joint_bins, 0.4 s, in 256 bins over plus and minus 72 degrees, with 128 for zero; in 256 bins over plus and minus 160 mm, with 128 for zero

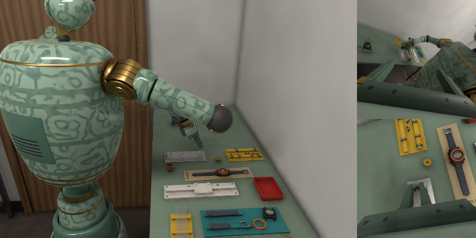R joints 41 64 -66 124 69 -114 -24, 380 -369 865, 24 -40 -89, -86 -51 -1, 16. L joints 37 64 -7 118 -68 95 -55, 350 212 1220, -12 -95 -30, -92 -1 39, 110. Torso joints 359. Base. Camera -622 -736 1499, 82 38 -43, 43 -90 0

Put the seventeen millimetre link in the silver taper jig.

128 114 117 141 140 95 168 31 128 128 128 128 128 128 128 255 128 128 128 128
